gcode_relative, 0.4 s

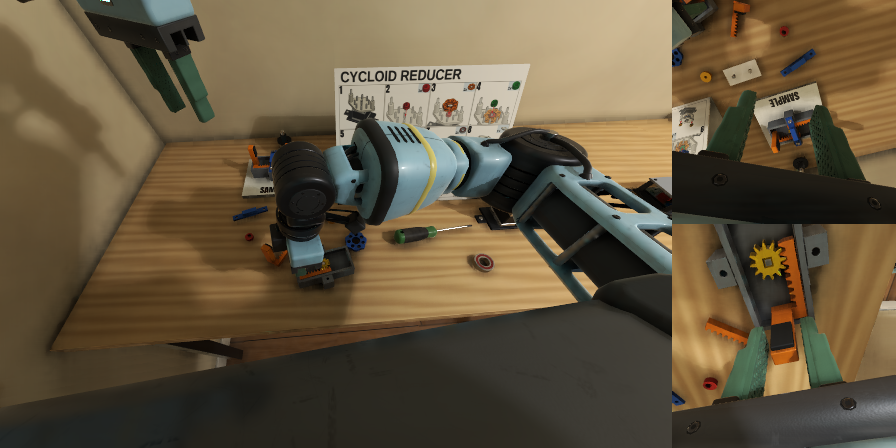R 392 30 66, -2 16 -99, -99 -13 0, 28. L 530 137 306, -1 1 -100, 59 81 0, 46. Base. Camera 197 -11 464, 56 -9 -82, -16 -99 0

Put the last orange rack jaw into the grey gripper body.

T1 G91 G1 X-0.2 Y-1.0 Z4.9 A0.0 B0.0 C0.0 S32.2
T2 G91 G1 X-3.3 Y-1.5 Z-7.0 A0.0 B0.0 C-3.0 S45.9
